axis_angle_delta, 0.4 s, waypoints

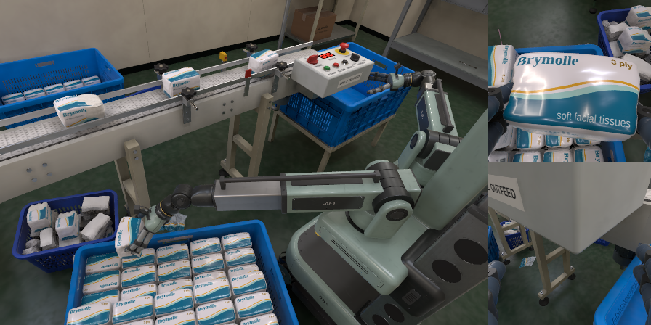R 482 -388 760, 70 66 -28, 69 -72 2, 126, tips 0 -75 146, 12 74 147, -12 74 147. L 506 759 493, 31 61 -73, 86 -50 -5, 102, tips 0 62 144, 12 -57 146, -12 -57 146. Camera -90 885 1389, 52 -51 -69, -62 -78 11

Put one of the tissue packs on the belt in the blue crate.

right position: 0.0 0.0 0.0
left position: -0.9 4.5 -9.9; rotation: 0.00 0.00 1.00 7.0; gripper: 8.6; thumb: 0.0 -0.4 0.1; index: 0.0 0.4 0.0; middle: 0.0 0.4 0.1
